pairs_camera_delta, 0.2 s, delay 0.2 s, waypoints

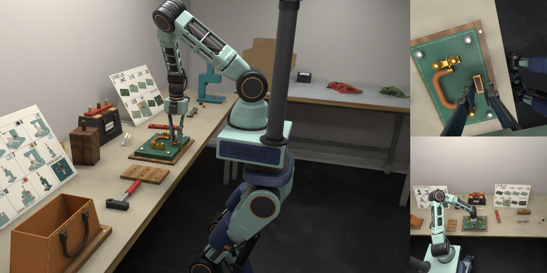R -133 7 1600, -4 94 34, 96 13 -23, 19. Base. Camera 638, 4 -94 -35

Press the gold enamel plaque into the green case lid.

position x=+0 y=+10 z=+3 rotation rx=+0.4 ry=+0.2 rz=-0.4 grip=-19 | base forward=+0 left=+0 turn_left=+0.0
